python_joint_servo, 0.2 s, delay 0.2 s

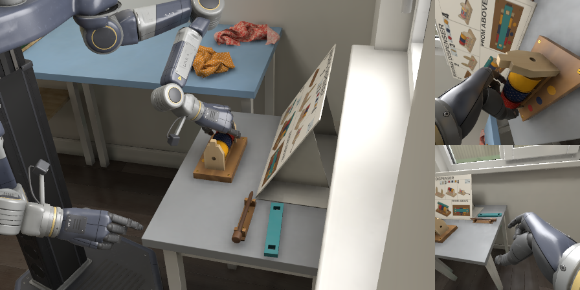R joints -4 2 35 119 59 -92 -8, 406 -161 134, 7 70 -71, 97 11 20, 53, tips 15 0 124, 15 93 125, 6 43 74, -10 41 66, -21 40 59. L joints 50 88 -127 122 31 -98 88, 378 326 66, -15 59 -80, -97 -25 0, 45, tips 14 -5 124, 15 -86 126, 6 -44 65, -10 -42 57, -22 -41 52. Torso joints 480. Base. Camera 1034 -723 895, -45 69 -57, 86 51 -5
right.servo_j([-0.063, 0.030, 0.603, 2.078, 1.034, -1.609, -0.139])
right.gripper.move(0.053)
right.move_thumb(0.015, 0.000, 0.124)
right.move_index(0.015, 0.093, 0.125)
right.move_middle(0.006, 0.043, 0.074)
right.move_ring(-0.010, 0.041, 0.066)
right.move_little(-0.021, 0.040, 0.059)
left.servo_j([0.876, 1.535, -2.219, 2.127, 0.535, -1.707, 1.532])
left.gripper.move(0.045)
left.move_thumb(0.014, -0.005, 0.124)
left.move_index(0.015, -0.086, 0.126)
left.move_middle(0.006, -0.044, 0.065)
left.move_ring(-0.010, -0.042, 0.057)
left.move_little(-0.022, -0.041, 0.052)
torso.move(0.480)
base.move(0.000, 0.000, 0.000)

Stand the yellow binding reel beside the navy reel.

right.servo_j([-0.075, 0.041, 0.592, 2.075, 1.015, -1.598, -0.128])
right.gripper.move(0.045)
right.move_thumb(0.015, 0.008, 0.124)
right.move_index(0.015, 0.085, 0.125)
right.move_middle(0.006, 0.044, 0.073)
right.move_ring(-0.010, 0.040, 0.065)
left.servo_j([0.884, 1.547, -2.206, 2.139, 0.544, -1.705, 1.523])
left.gripper.move(0.055)
left.move_thumb(0.015, 0.001, 0.124)
left.move_index(0.015, -0.095, 0.126)
left.move_middle(0.006, -0.043, 0.074)
left.move_ring(-0.010, -0.041, 0.062)
left.move_little(-0.021, -0.039, 0.056)
